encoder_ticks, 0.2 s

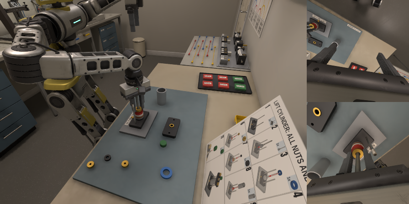R joints 86 63 -99 102 -94 78 90, 432 -316 101, 0 0 -100, -77 -64 0, 29. L joints 113 8 -83 82 -69 102 -102, 403 -26 359, 0 0 -100, 0 100 0, 110. Torso joints 429. Base. Camera 553 -843 526, -8 80 -60, 100 7 -5
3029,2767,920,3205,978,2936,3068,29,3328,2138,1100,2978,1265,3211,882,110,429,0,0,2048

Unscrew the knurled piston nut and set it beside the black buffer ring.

3025,2766,926,3205,976,2940,2744,0,3329,2137,1100,2978,1265,3212,882,110,429,0,0,2048
